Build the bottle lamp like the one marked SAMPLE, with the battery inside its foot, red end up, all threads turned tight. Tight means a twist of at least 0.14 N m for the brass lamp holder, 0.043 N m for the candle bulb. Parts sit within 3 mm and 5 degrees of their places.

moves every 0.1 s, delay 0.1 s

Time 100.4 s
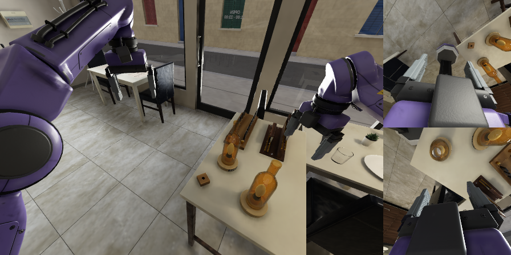C539 R586582331500600500474500596094e628561267 L457553356500600500599500516094e444532280

hold
hold
hold
hold
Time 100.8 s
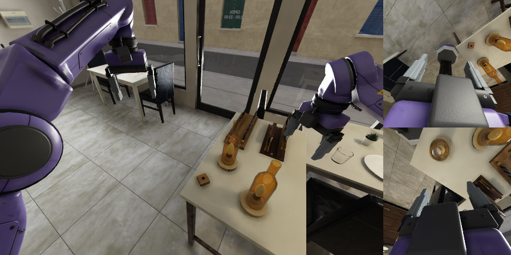C539 R586582331500600500474500596094e628561267 L457553356500600500599500516094e443532280

hold
hold
hold
hold
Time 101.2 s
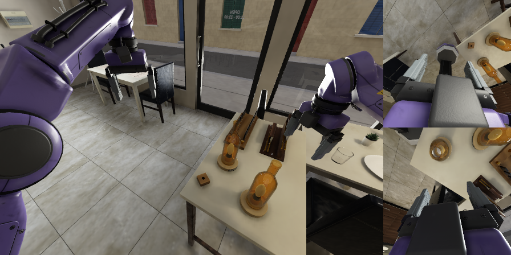C539 R586582331500600500474500596094e628561267 L457553356500600500599500516094e444532280

done
